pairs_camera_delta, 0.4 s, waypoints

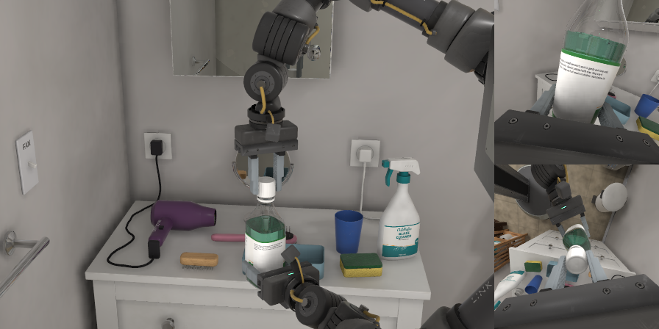R 36 41 1228, 1 94 34, -94 12 -31, 36. L 33 199 1290, -47 -27 84, 88 -16 45, 67. Camera 800, 0 -94 -35

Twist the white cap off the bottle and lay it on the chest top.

R: position x=+1 y=-7 z=-3 rotation rx=+0.1 ry=-9.2 rz=-3.3 grip=-6 | L: position x=+1 y=+0 z=-1 rotation rx=+0.3 ry=+0.1 rz=-0.1 grip=-3
